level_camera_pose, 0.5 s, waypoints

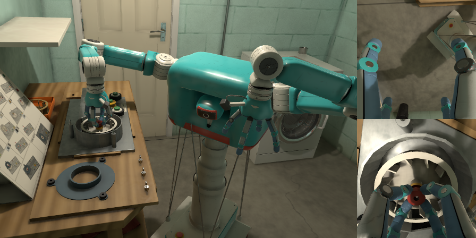R -268 520 917, 0 100 0, -99 0 16, 21, tips 0 -17 122, 17 0 122, 0 17 122, -17 0 122. L 218 394 645, 0 100 0, -83 0 55, 126, tips 0 73 123, 73 0 123, 0 -73 123, -73 0 123. Base. Camera 603, 3 47 88, 100 -6 0
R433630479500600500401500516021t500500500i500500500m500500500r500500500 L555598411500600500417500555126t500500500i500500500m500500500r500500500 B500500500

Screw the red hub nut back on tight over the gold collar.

R433630479500600500477500597006t500515491i477500487m500479488r522500486
